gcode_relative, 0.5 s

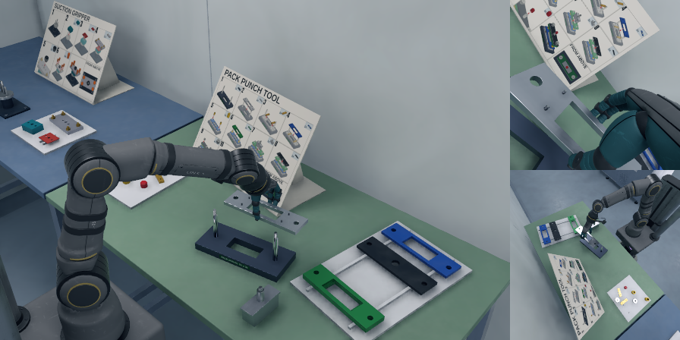R 498 -108 142, 0 -1 -100, 99 16 0, 52, tips 13 8 104, 20 73 105, 6 72 105. Base. Camera -328 -859 1013, 60 57 -56, 69 -73 -1

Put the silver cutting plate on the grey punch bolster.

G91 G1 X-19.5 Y21.2 Z-14.6 A0.3 B-0.2 C1.5 S37.6
